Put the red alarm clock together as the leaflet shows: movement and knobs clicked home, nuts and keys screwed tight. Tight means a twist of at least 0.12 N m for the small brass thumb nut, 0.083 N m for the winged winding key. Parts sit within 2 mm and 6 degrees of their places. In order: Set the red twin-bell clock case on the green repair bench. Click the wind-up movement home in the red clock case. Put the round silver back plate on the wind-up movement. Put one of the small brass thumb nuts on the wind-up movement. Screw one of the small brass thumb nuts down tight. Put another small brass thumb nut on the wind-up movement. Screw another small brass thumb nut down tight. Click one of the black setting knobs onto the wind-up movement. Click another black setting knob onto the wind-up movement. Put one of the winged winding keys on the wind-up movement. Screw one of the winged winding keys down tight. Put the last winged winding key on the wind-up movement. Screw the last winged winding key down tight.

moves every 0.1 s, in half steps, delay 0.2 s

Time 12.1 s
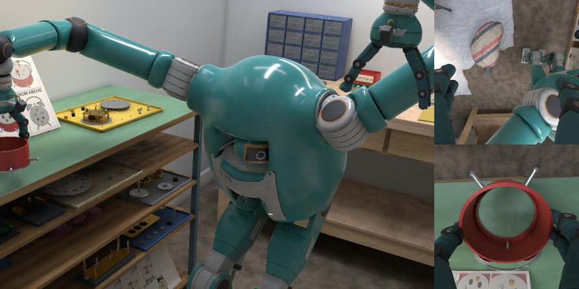C521 R388616535500600500453499412103t500438646i512558647m488558647e408558608 L585556483500600499418500557126t500575645i512426647m488426647e641535519

R616488519
R616490519e508490517
R615490517500500500500
R609490516
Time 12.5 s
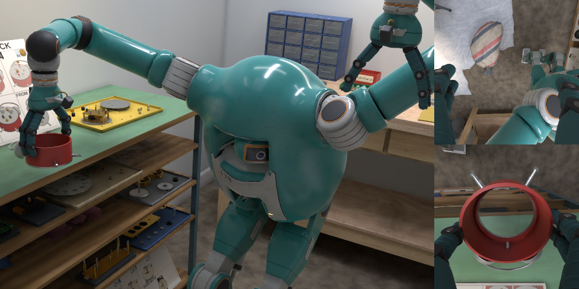C521 R413614540500600500453499412103t500438646i512558647m488558647e409557614 L585556483500600499418500557126t500575645i512426647m488426647e641535519

R597490517
R577492512
R556494507
R534496504
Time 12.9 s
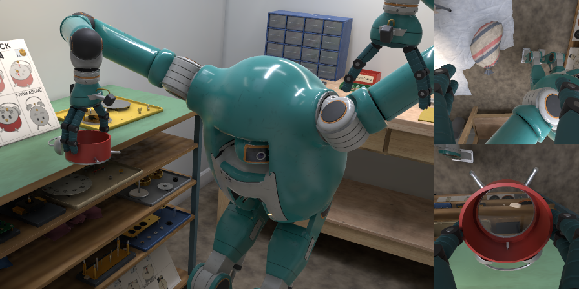C521 R436612543499600499453499412103t500438646i512558647m488558647e410555614 L585556483500600499418500557126t500575645i512426647m488426647e640535519

R514498502
hold
hold
R500498500
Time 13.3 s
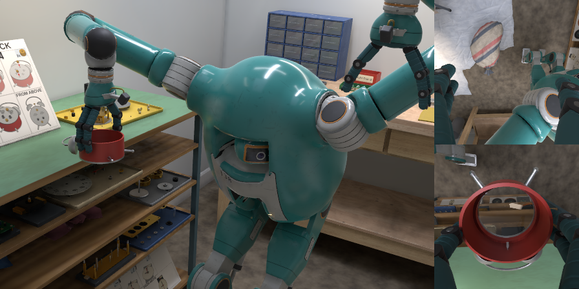C521 R438611544500600500453500412103t500438646i512558647m488558647e410554613 L585556483500600499418500557126t500575645i512426647m488426647e640535519

B500500495
B500500487
B501500478
B502501468
B502501460
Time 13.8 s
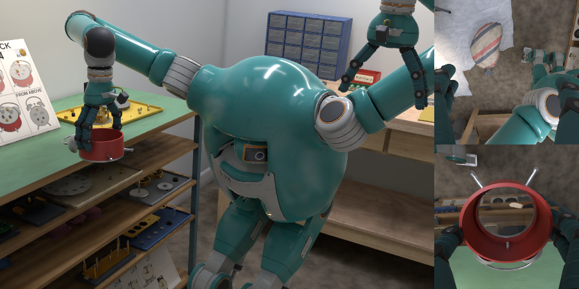C521 R437611549500600500449500414103t500438646i512558647m488558647e411554618 L580556482500600499420500561126t500575645i512426647m488426647e638535516

B502501452
B502501445
B503501437
B503501432
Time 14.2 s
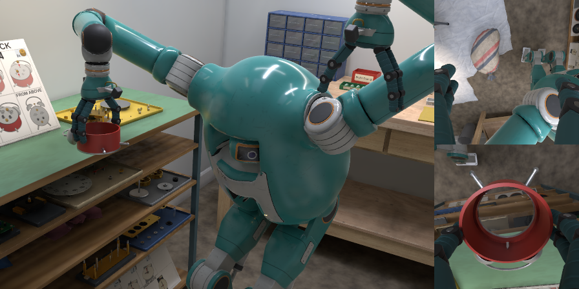C521 R432611562500600500438500421103t500438646i512558647m488558647e417554635 L567556477500600499429500570126t500575645i512426647m488426647e627535502

B503501427
B503501424
B504501421
B504501419
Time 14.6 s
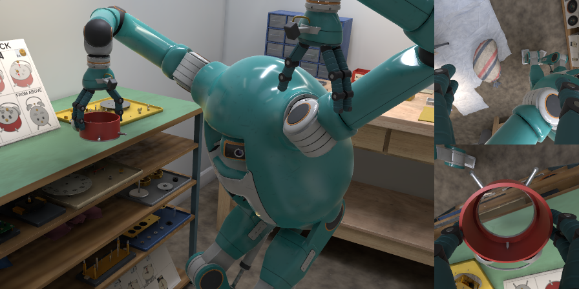C521 R429611589500600500421500439103t500438646i512558647m488558647e430554661 L539556474500600500448500586126t500575645i512426647m488426647e606535486

B504501418
B503501418
B503501419
B503501422
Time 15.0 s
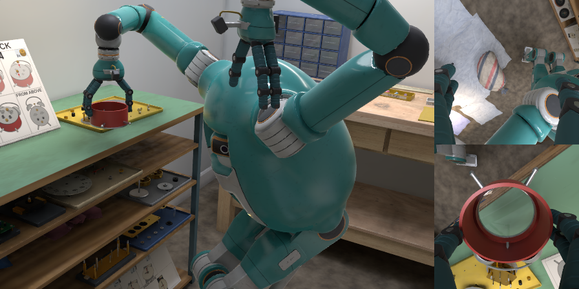C521 R432611613500600500410500457103t500438646i512558647m488558647e451554685 L514556477500600500468500595126t500575645i512426647m488426647e579535472

B503501426
B503501431
B503501436
B503501443
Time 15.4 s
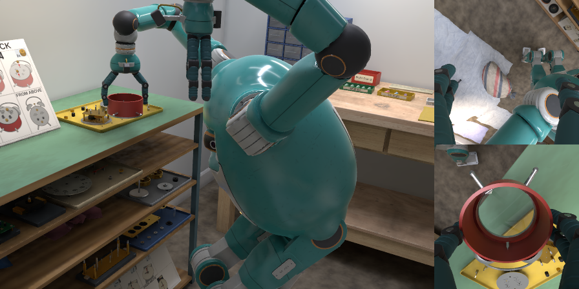C521 R442611639500600500402500481103t500438646i512558647m488558647e475554703 L487556486499600500492500600126t500575645i512426647m488426647e552535466

B502501450
B502501457
B501501466
B501500475
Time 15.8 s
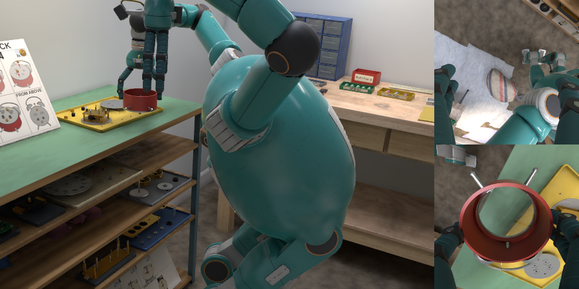C521 R450611652500600500400500495103t500438646i512558647m488558647e494554711 L473556495499600500507500600126t500575645i512426647m488426647e533535466

B501500484
B500500492
hold
hold
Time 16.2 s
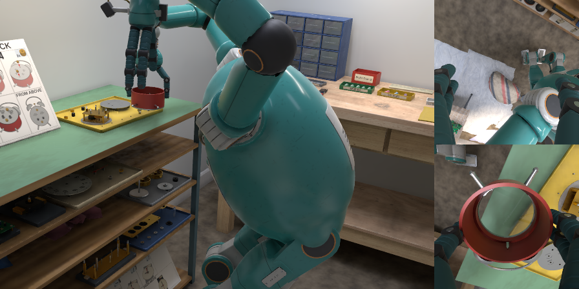C521 R453611656500600500400500499103t500438646i512558647m488558647e500554714 L469556498499600500511500599126t500575645i512426647m488426647e527535466

hold
hold
R486494486500496500500
R472490470500490500500e458490480
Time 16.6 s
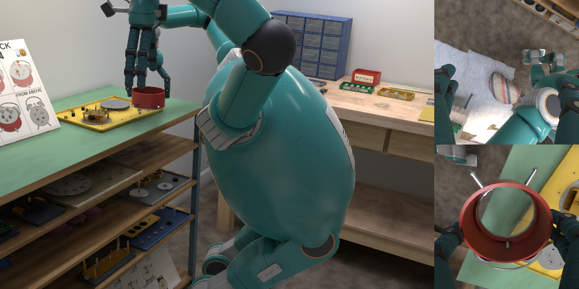C521 R452611656500600500400500499103t500438646i512558647m488558647e500554714 L469556498499600500511500599126t500575645i512426647m488426647e527535466

R454492452500480500500e436488467
R439498440500470500500e421484453
R429498428500460500500e411482440
R425498424500454500500e412484432
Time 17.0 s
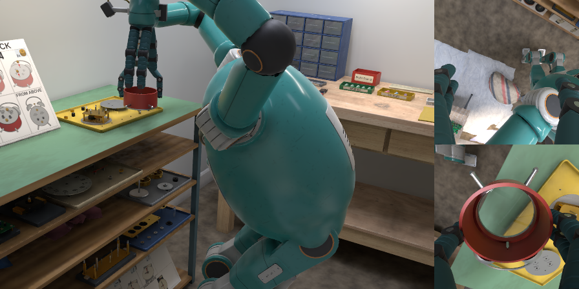C521 R443610646500600500401500485103t500438646i512558647m488558647e488551707 L469556498499600500511500599126t500575645i512426647m488426647e527535466

R424498421500452500500
R424498421500450500500
R424498421500448502500
R424500421500448502500
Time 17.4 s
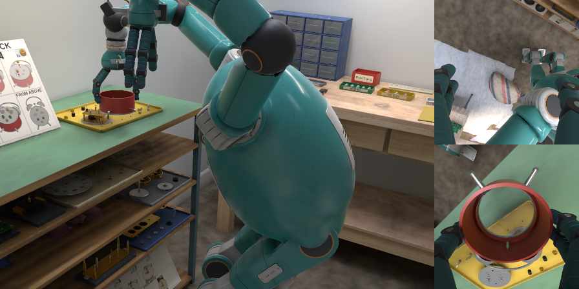C521 R424610627501600500415501447103t500438646i512558647m488558647e469550691 L469556498499600500511500599126t500575645i512426647m488426647e527535466

R425510426500452502500e440510416
R430524430500456502500
R454546454500462502500
R479562479500472502500
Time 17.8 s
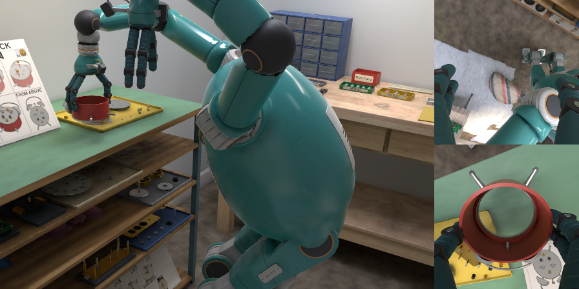C521 R409614612501600500439500421103t500438646i512558647m488558647e455553673 L469556498499600500511500599126t500575645i512426647m488426647e527535466

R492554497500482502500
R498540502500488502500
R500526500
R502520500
